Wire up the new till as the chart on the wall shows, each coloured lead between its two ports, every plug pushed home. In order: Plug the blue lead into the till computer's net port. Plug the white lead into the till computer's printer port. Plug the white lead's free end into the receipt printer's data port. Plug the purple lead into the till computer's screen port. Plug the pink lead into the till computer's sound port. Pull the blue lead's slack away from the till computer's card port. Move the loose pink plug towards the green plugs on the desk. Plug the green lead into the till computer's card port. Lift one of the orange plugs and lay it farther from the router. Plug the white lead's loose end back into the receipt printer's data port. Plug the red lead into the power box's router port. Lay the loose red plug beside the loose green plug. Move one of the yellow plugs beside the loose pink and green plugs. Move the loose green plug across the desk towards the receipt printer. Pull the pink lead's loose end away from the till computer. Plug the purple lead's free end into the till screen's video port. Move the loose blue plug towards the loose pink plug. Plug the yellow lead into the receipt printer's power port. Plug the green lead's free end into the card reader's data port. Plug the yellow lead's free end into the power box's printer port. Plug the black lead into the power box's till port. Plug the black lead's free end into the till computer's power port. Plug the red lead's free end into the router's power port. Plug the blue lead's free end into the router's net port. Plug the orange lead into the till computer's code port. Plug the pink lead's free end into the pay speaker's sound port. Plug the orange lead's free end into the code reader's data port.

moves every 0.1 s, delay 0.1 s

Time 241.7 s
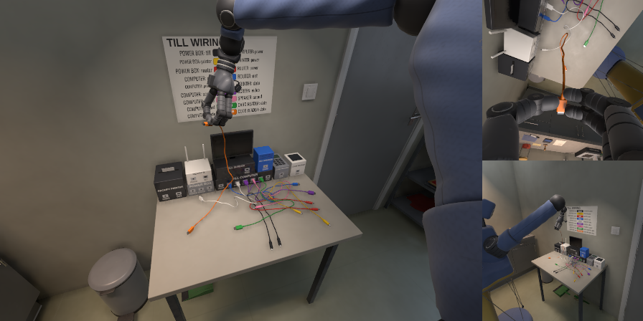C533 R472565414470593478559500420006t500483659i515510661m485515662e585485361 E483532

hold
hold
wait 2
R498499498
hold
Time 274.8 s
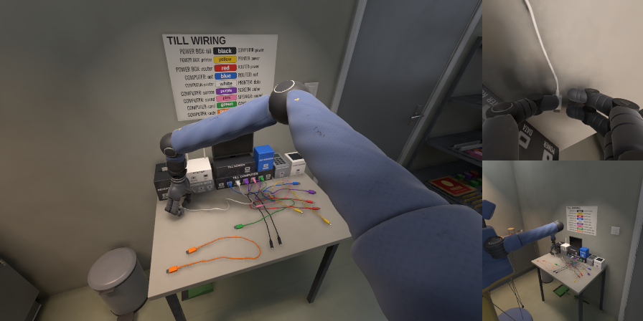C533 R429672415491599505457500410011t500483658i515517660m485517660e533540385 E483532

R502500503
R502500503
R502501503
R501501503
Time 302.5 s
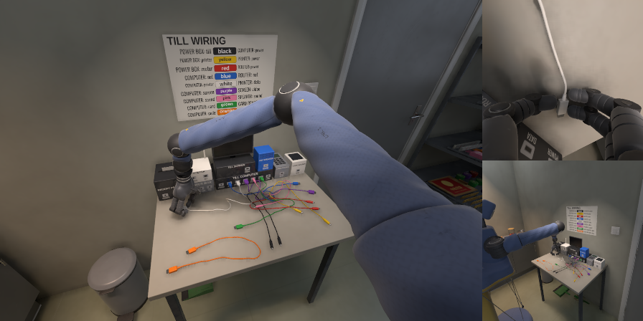C533 R433674416489599501459496409017t500480659i515518660m485519660e536541385 E483532

R500492499m500499500
R500487499t500501500i500499500m500498500
R500483498501500499500
R499483498502500499500t500502499
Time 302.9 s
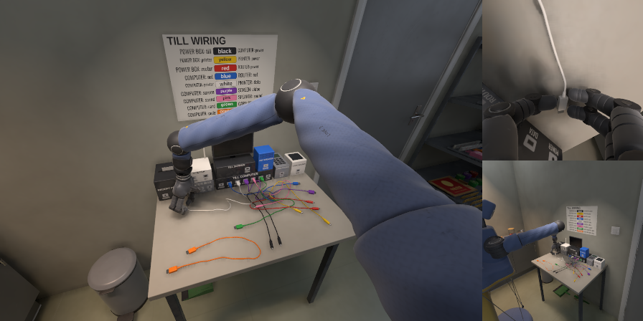C533 R433669416489599502459497409015t500480659i515518660m485518660e537538385 E483532

R499486498502500499500t500505497i500496498m500497498
R499491499502500499500t500502499i500499499m500499499e494493498
Rt500504498i500496498m500496498
Rt500498502i500501501m500501501
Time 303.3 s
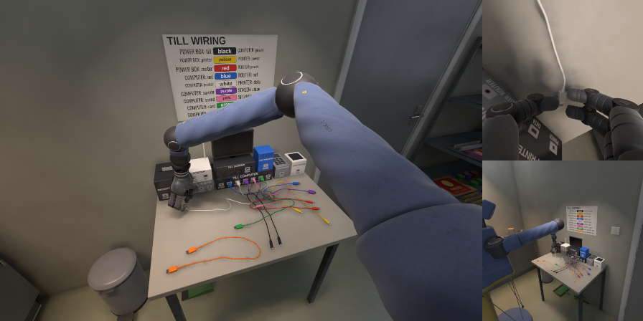C533 R432665416490599504459500409010t500483657i515516659m485516659e536534384 E483532

Rm500501501
Rt500498502
R500499499
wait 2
R498501496500504500500
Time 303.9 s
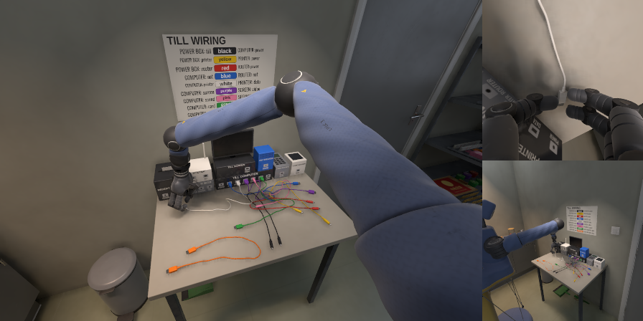C533 R433666416490599504459500409012t500482659i515516660m485517660e536534384 E483532

R497504493500508499500
R497506493500507499500
R497507496500504500500
R499507498
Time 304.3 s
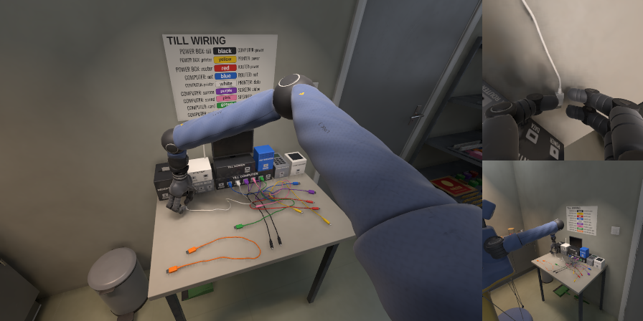C533 R432668414491599505451500413012t500482659i515516660m485517660e535537385 E483532

R500507499
R500506500
R500505500
R500503501
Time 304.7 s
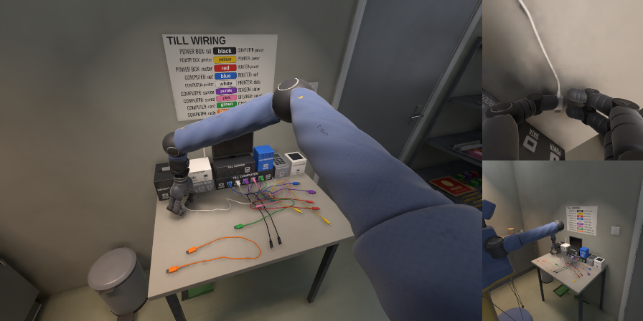C533 R432671414491599505451500413012t500482659i515516660m485517660e535539385 E483532

R501502502
R502501503
R502501503
R501501503
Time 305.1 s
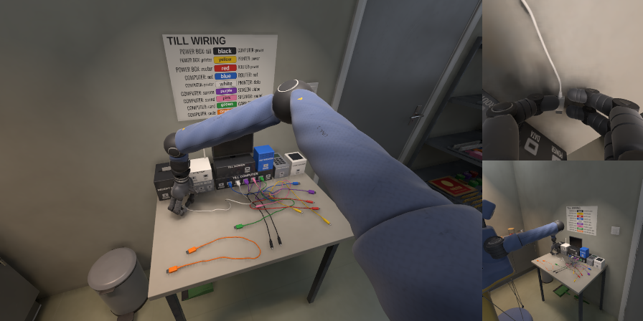C533 R433672416491599505451500413010t500484657i515516660m485517660e535540385 E483532

R501502502t500498502
Rt500497502
Rt500496503
hold
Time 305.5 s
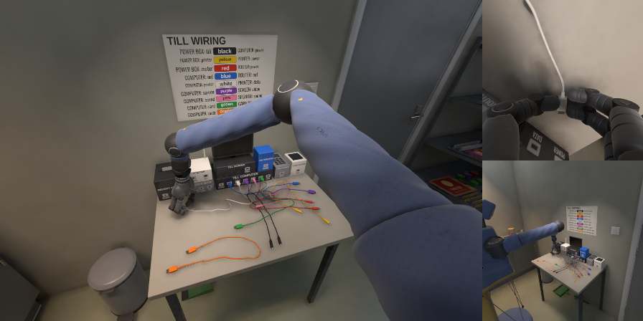C533 R433672416491599505451500413010t500484656i515516660m485517660e535540385 E483532

Rt500495504
Rt500494504
Rt500494505
Rt500494505
Rt500494505
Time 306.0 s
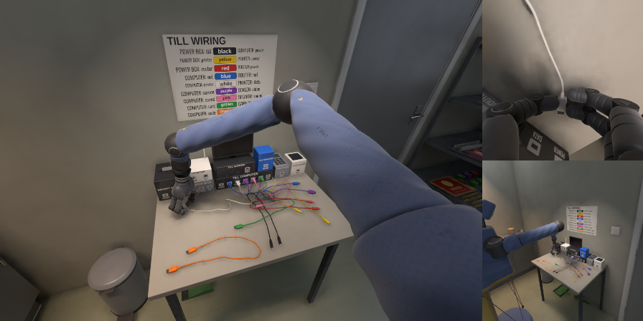C533 R433672417491599505451500413011t500483657i515516660m485517660e535540386 E483532

Rt500494505
Rt500494505
hold
Rt500499502
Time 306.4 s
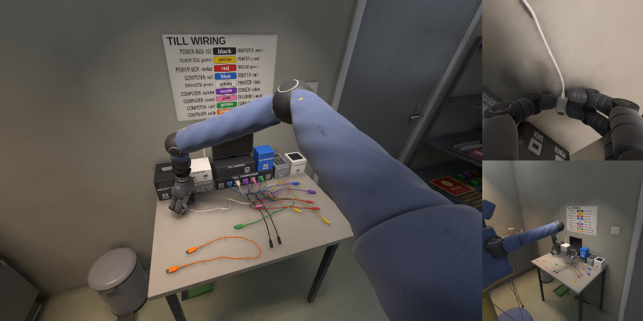C533 R433673416491599505451500413017t500478662i515516660m485517660e535540385 E483532

Rt500503498
Rt500504497
Rt500504497
hold
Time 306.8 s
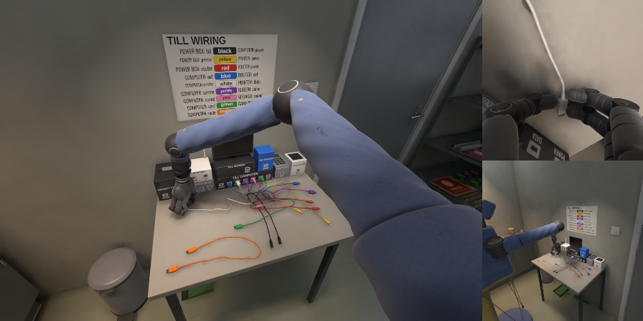C533 R433673416491599505451500413013t500481659i515516660m485517660e535540385 E483532

hold
hold
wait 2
Rt500498500i500502501m500502501
hold
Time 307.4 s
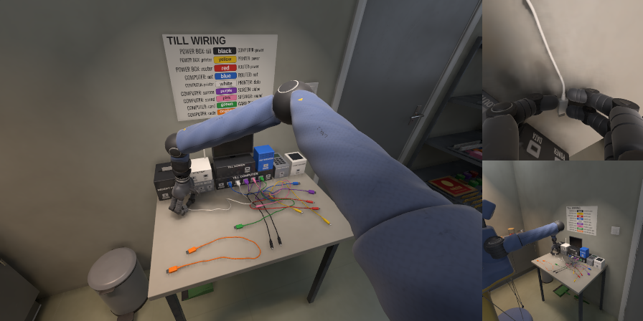C533 R433673416491599505451500413012t500482659i515517660m485517660e535540385 E483532

R499498498503500498500i500502500
R499498498509501494500m500501500
R499497497513501491500
R499497497513501491500
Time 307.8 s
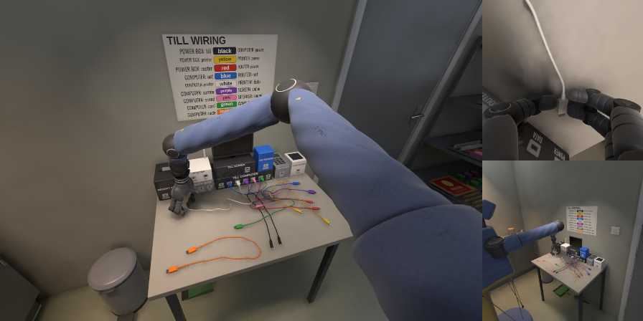C533 R433673416496599512451509414016t500480659i515519660m485518660e529537384 E483532

R499498497510501493500
hold
R499498499502500498500
hold
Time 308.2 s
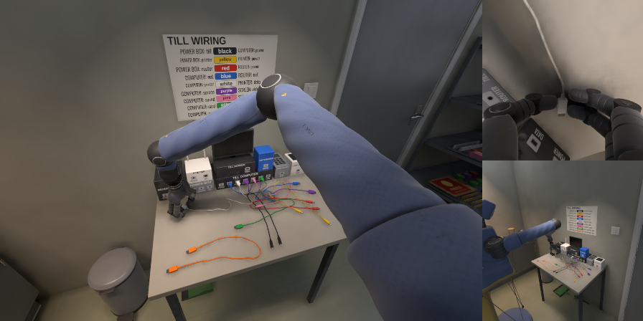C533 R434672416504597523451522416016t500480659i515519660m485519660e523535383 E483532

hold
hold
hold
hold
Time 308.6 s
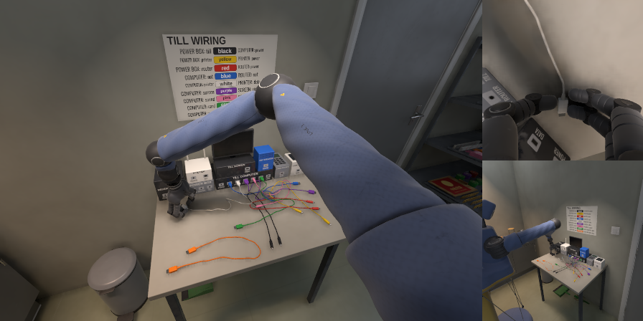C533 R433672416505597524451523416016t500480659i515519660m485519660e522535382 E483532

R500498498
Rt500505500i500496500m500496500
R499498498i500495500m500495500
R499498498t500505500i500495500m500495500
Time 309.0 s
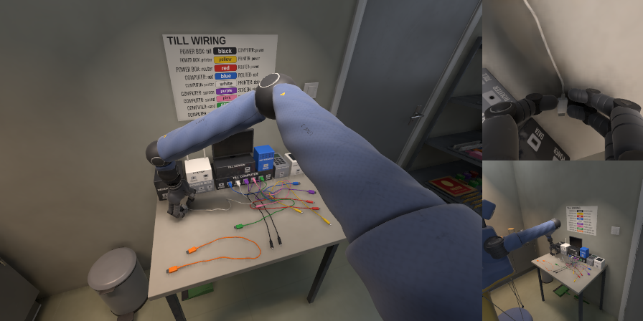C533 R433672416505597524451523416010t500483659i515516660m485516660e522535382 E483532

Rt500499500i500495500m500499500
Ri500495500
Ri500495500
Ri500495500
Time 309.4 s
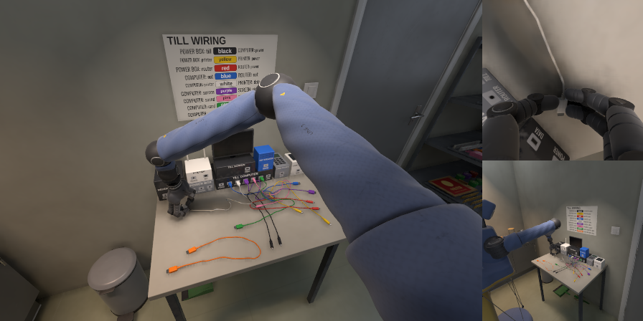C533 R433672416505597524451523416008t500483659i515510660m485516661e522535382 E483532

Rt500502499i500500499m500497499
Rt500504498i500499498m500496498
Rt500506497i500498498m500495498
hold
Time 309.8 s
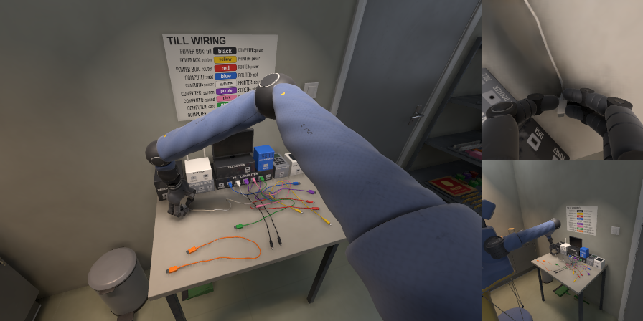C533 R433672416505597524451523416006t500483659i515509659m485515661e522535382 E483532

Rm500494497
Rt500505498
Ri500499500
hold
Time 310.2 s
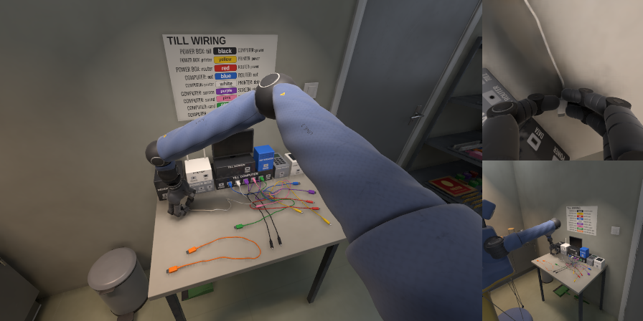C533 R433672416505597524451523416005t500484659i515507658m485516661e522535382 E483532

Rt500506497m500493496
R500496499i500499499m500492496
R499492499e500495499
R498485498498504502500t500506497i500498499e503495500
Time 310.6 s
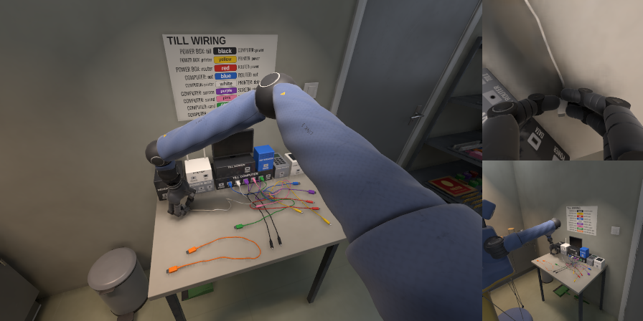C533 R433671416505597524451523416004t500484659i515506658m485516661e523534382 E483532

R497480496496509504500i500499500m500491495e511498502
R495479495493517509500e521504505
R494482494490525513500e532512508
R493487493489531518500e543521510
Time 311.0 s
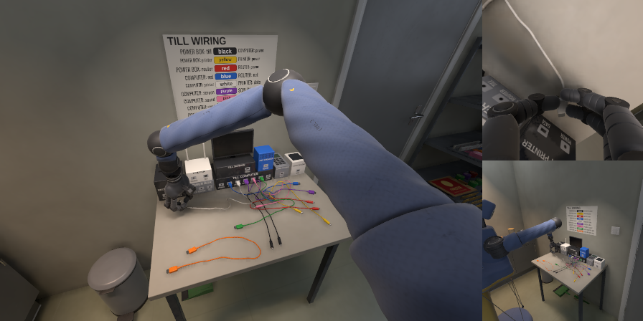C533 R431663414497599514431508428004t500484659i515505658m485516661e531534384 E483532

R493492494490534520500
R493499500493530518500
R493505506496523514500
R492510511498513509500
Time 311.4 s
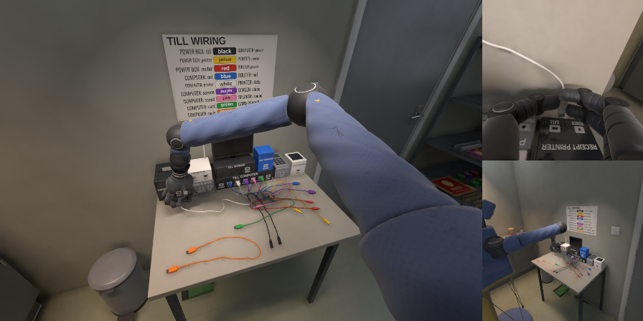C533 R427662414477597510409482463004t500484659i515505658m485516661e548545387 E483532

R493511514499506505500
R494509512
R497505507
hold
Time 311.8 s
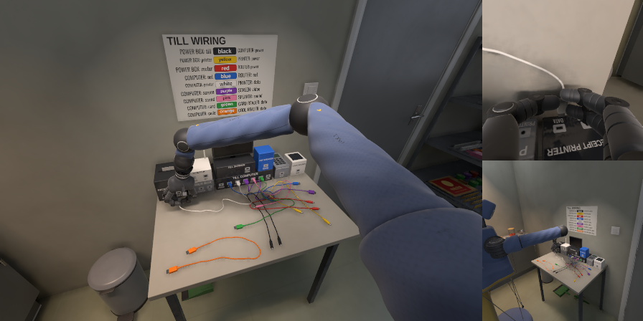C533 R426667419474596510408478469004t500484659i515505658m485516661e549550387 E483532

hold
hold
R499499499
hold
hold
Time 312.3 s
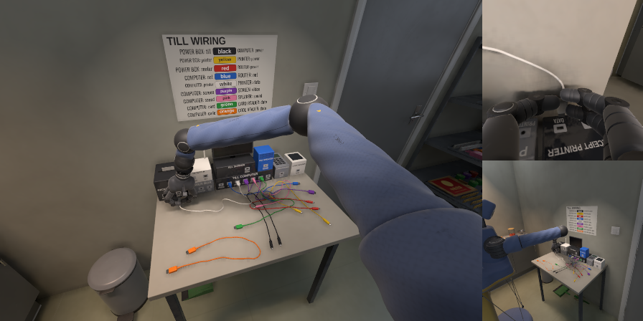C533 R426667419474596510408478468004t500484659i515505658m485516661e549550387 E483532

hold
R499498501
R497498504500501500500
R495498508499501500500
R494499511499501500500
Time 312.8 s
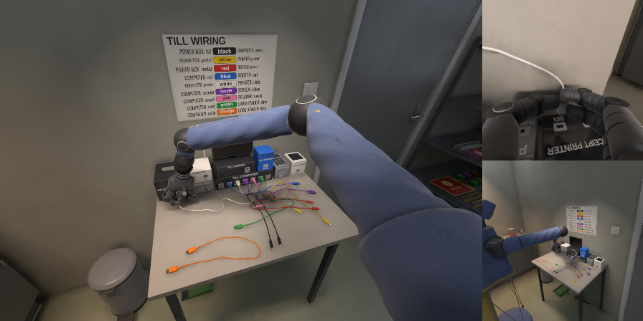C533 R425667422474596510407478469004t500484659i515505658m485516661e547551387 E483532

R495499512499501500500e487500499
R495498511e488500500
R496497509
R497498507500500500500
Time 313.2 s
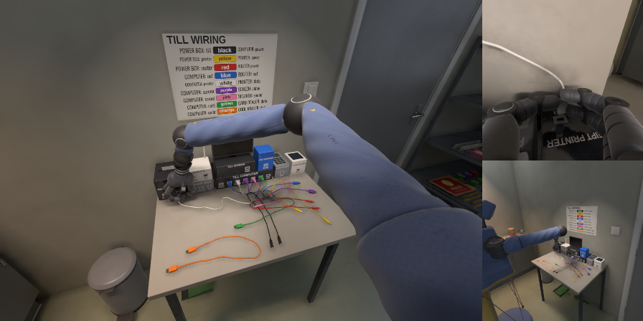C533 R423667427474596509407477470004t500484659i515505658m485516661e544551387 E483532

R499501504
R498498502
Rt500505498m500490494
R499498500
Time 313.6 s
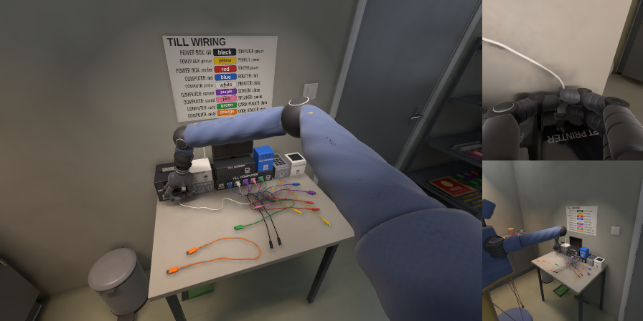C533 R423668428474596508407477470004t500485659i515505658m485516661e543551387 E483532

hold
hold
hold
Rt500509495i500497499m500488494
Rt500514492i500494497m500485492
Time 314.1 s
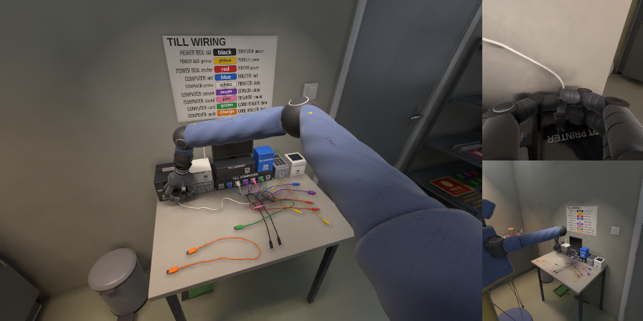C533 R423668428474596508407477470004t500484659i515505658m485516661e543551387 E483532

R499498502i500494496m500484491
R498498505t500515491i500495497m500482490
R497497506i500497499
R497497507t500514492m500480489
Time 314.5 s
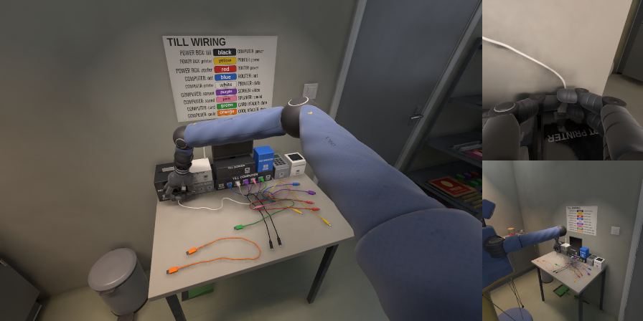C533 R422668429474596508407477470000t500486659i515500655m485517662e542552387 E483532

hold
hold
R498498502
hold
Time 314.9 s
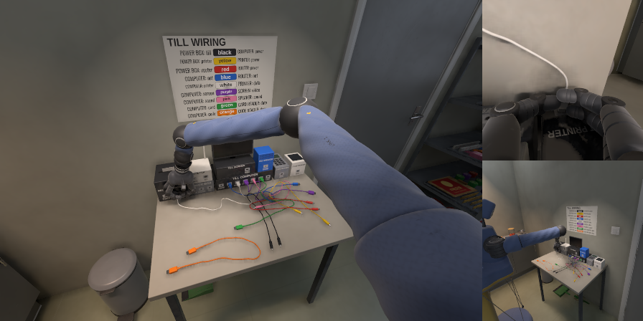C533 R422667430474596508407477470000t500486659i515500656m485517662e542552387 E483532

hold
R498498503
R497498504
hold
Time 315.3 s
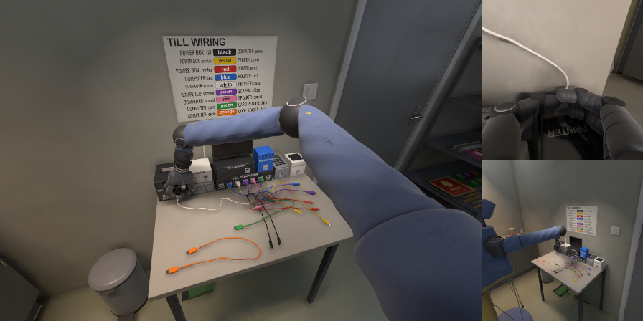C533 R422667431474596508407477470000t500486659i515500656m485517662e541552387 E483532

R498498503
R498498503
hold
hold
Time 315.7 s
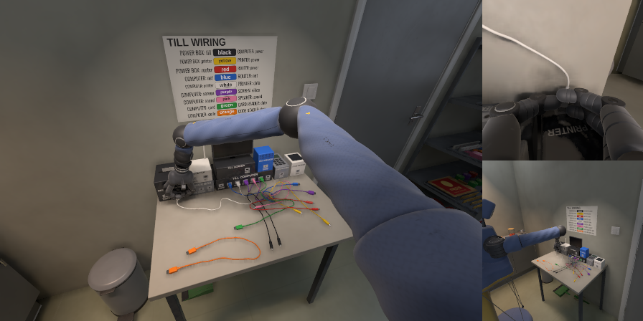C533 R422668431474596508407477470000t500486660i515500656m485517662e541552387 E483532

hold
hold
R498498505
R497498506
Rt500514490m500482491
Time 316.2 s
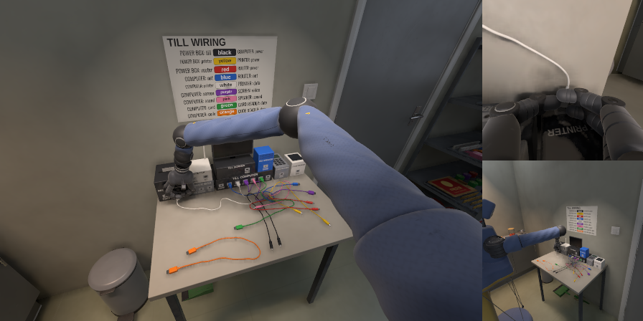C533 R422668431474596508407477470000t500486660i515500656m485517662e541552387 E483532

R497498506
hold
hold
hold
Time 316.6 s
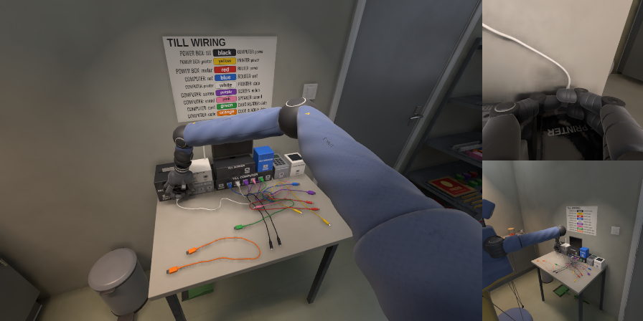C533 R421668432474596508408477469000t500486659i515500656m485517662e541552388 E483532

hold
R498498504t500512492i500499500m500484492
R499498501t500511493i500501500m500485493
R500498496t500509494i500501501m500486494
R502498491500500499500i500502501m500487494
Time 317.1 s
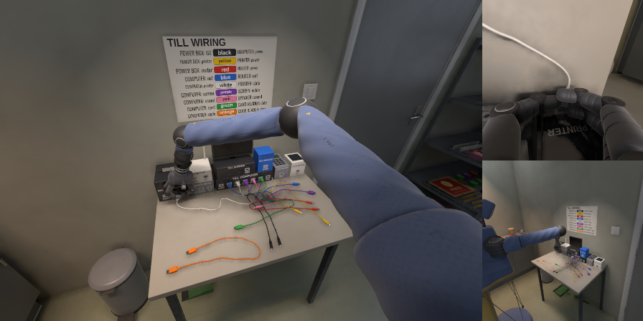C533 R422668431473596509407477470000t500487659i515500656m485517663e542552387 E483532

R505498486500495498500t500508495
R507498483500488496500t500507495m500488493
R509498484501477493500t500506496i500501501e489485498
R509499484503467491500i500501501e480478496
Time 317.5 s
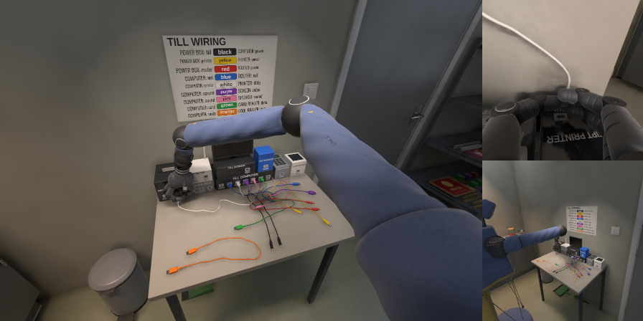C533 R424667425476597506411481459000t500487659i515502657m485518664e542548387 E483532

R510500484504462490500e478477495
R511501485505462490500t500505497e477477494
R510502488505468492500
R507505490505476495500
